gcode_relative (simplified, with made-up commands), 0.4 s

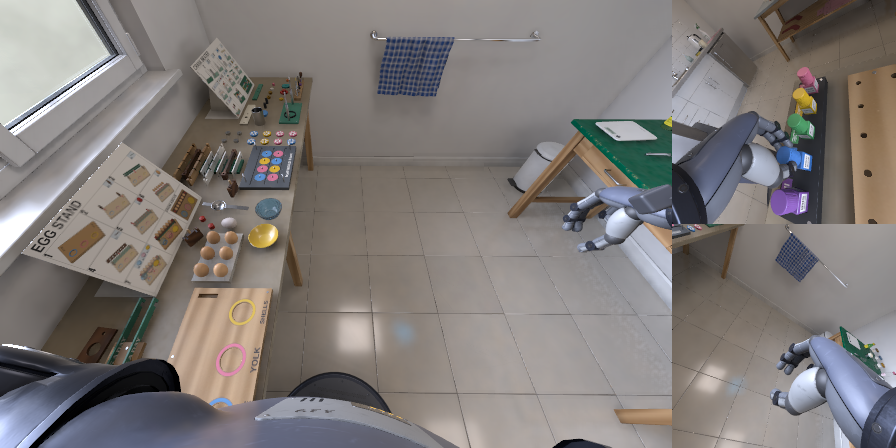R 439 -380 1162, 0 0 -100, 100 0 0, 29, tips 15 25 124, 23 69 125, 6 69 125, -10 40 66, -22 39 59. L -165 235 872, -1 2 -100, 73 68 0, 18, tips 16 -30 124, 24 -63 125, 5 -65 125, -10 -43 55, -22 -42 51. Base. Head 9 53. Camera 123 12 1523, 60 9 -79, 15 -99 0

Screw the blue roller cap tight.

T1 G91 G1 X0.0 Y0.0 Z0.0 A0.0 B0.0 C0.0 S29.1
T2 G91 G1 X-1.1 Y0.4 Z0.9 A-0.6 B0.5 C-11.4 S3.6
T2 M100 (thumb) -2.0 -0.6 -0.2
T2 M100 (index) -0.5 -1.1 0.5
